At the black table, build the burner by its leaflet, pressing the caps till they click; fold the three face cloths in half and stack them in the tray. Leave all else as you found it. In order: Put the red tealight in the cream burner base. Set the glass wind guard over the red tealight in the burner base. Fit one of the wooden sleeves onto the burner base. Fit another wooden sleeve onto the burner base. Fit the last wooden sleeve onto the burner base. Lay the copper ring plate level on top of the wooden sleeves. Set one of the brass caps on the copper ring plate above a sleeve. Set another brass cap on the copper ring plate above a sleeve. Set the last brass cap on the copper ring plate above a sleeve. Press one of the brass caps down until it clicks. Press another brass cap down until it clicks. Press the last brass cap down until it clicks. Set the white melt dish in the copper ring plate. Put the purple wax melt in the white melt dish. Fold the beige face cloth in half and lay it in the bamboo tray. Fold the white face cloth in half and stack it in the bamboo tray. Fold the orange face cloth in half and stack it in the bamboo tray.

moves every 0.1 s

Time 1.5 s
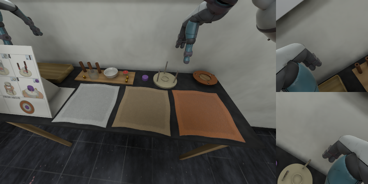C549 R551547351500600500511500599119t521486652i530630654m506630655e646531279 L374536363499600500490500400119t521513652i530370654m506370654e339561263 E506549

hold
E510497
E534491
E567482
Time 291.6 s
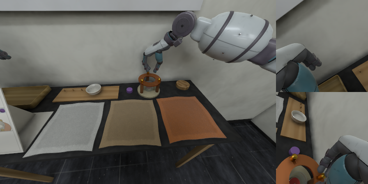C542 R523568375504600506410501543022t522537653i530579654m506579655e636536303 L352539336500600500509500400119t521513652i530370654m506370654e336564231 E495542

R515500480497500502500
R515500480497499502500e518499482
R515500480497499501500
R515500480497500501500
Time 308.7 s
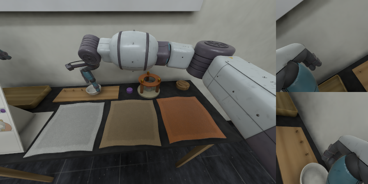C542 R432587363501600500430500572108t521493653i530622655m506622655e564536334 L352540336499600500509500400119t521513652i530370654m506370654e336564231 E495542

R495506500500500501500
R498503500
hold
hold
hold
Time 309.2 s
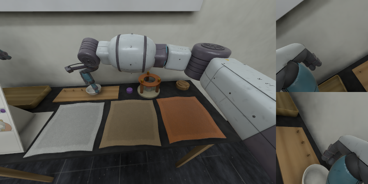C542 R430589363500600500430500572108t521493653i530622655m506622655e563538334 L352540336499600500509500400119t521513652i530370654m506370654e336564231 E495542

R500502500
R500503500
R500505501
R500505501
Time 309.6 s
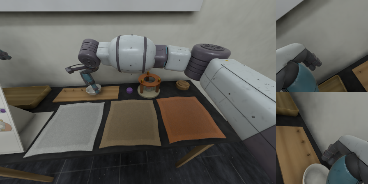C542 R430591363500600500430500572108t521493653i530622655m506622655e563539334 L352540336499600500509500400119t521513652i530370654m506370654e336564231 E495542

R500506500
R500506500
R500506500
R500505500
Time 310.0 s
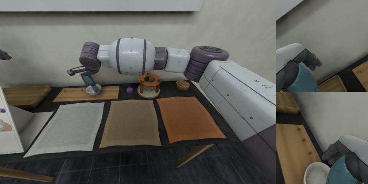C542 R430593364500600500430500572108t521493653i530622655m506622655e563540334 L352540336499600500509500400119t521513652i530370654m506370654e336564231 E495542

R500505500
R500505500
R500504500e501498500
hold
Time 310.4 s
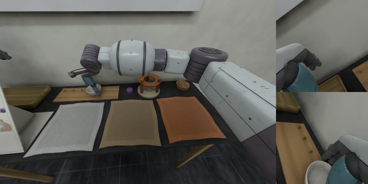C542 R430595363500600500430500572108t521493653i530622655m506622655e563541334 L352539336499600500509500400119t521513652i530370654m506370654e336564231 E495542

R500500500
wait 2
Rt500503500i500497500m500498500
Rt500505500i500495500m500495500
Rt500505500i500495500
Rt500505500i500495500m500495500
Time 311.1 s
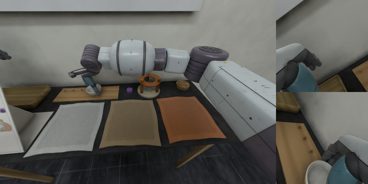C542 R430595364500600500430500572099t522498653i530617655m506618655e563540334 L352539336499600500509500400119t521513652i530370654m506370654e336564231 E495542

Rt500505500i500495500m500495500
Rt500505500i500495500m500495500
Rt500505500i500495500m500495500
Rt500505500i500495500m500495500
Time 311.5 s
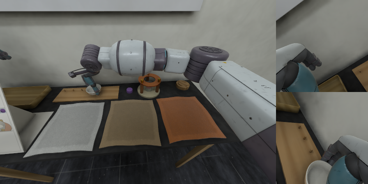C542 R430595364500600500430500572087t522504653i530611655m506612655e563540334 L352539336499600500509500400119t521513652i530370654m506370654e336564231 E495542

Rt499500500i500495500m500495500
Rt500499500i500499500m500495500
Rt500504500i500498500m500499500
Rt501511500i500495500
Rt501517500i500492500m500498499
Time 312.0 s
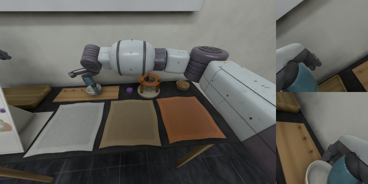C542 R430595364500600500430500572082t522506653i530608654m506609655e563540334 L352539336499600500509500400119t521513652i530370654m506370654e336564231 E495542

Ri500491500m500496499
Rt500516500i500489500m500494499
hold
Rm500494500
